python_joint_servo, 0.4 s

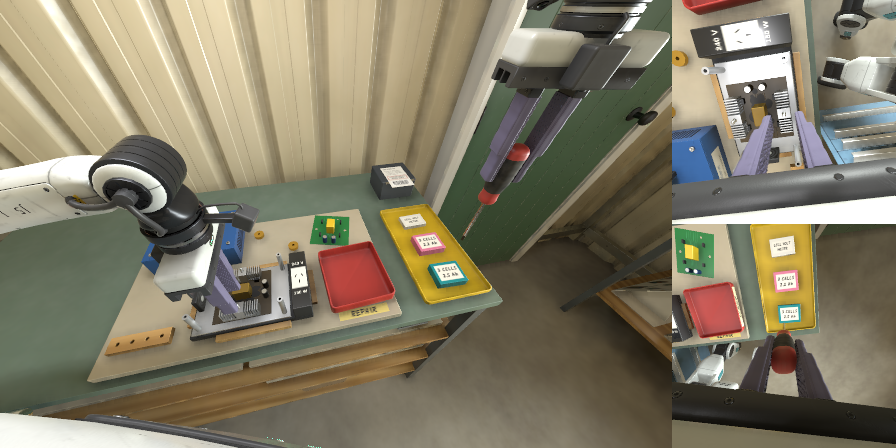R joints 118 35 -93 82 -69 107 -136, 485 -202 309, 0 0 -100, 8 -100 0, 29. L joints 83 63 -77 136 -87 97 2, 317 229 114, 0 0 -100, -94 -34 0, 33. Torso joints 375. Base. Head 8 45. Camera 151 11 497, 70 10 -71, 14 -99 0
right.servo_j([2.066, 0.617, -1.620, 1.423, -1.199, 1.862, -2.371])
right.gripper.move(0.029)
left.servo_j([1.451, 1.095, -1.347, 2.366, -1.526, 1.689, 0.041])
left.gripper.move(0.033)
torso.move(0.375)
base.move(0.000, 0.000, 0.000)
head.move(0.138, 0.787)

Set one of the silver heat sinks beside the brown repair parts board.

right.servo_j([2.067, 0.616, -1.620, 1.422, -1.198, 1.863, -2.371])
right.gripper.move(0.000)
left.servo_j([1.420, 1.092, -1.366, 2.363, -1.566, 1.667, 0.040])
